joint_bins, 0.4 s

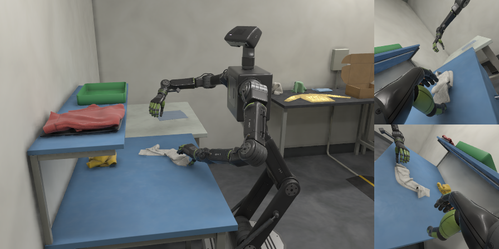R joints 49 68 -50 74 125 -67 -76, 495 -375 972, 11 22 -97, 40 88 25, 51, tips 15 14 124, 21 80 125, 4 80 125, -13 81 121, -28 82 110. L joints 17 55 -65 115 2 4 35, 343 57 856, 30 -54 -79, -37 69 -62, 59, tips 15 -11 124, 21 -84 126, 4 -84 125, -13 -85 122, -28 -87 110. Torso joints 477. Base. Camera 446 1651 1574, -6 -95 -31, -100 7 -1

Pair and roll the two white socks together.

128 128 128 128 128 128 128 135 128 128 128 128 128 128 128 128 128 128 128 128 128 128 128 135 121 123 125 128 123 129 170 128 129 128 128 128 128 128 128 128 128 128 128 128 128 128 128 128 128 128
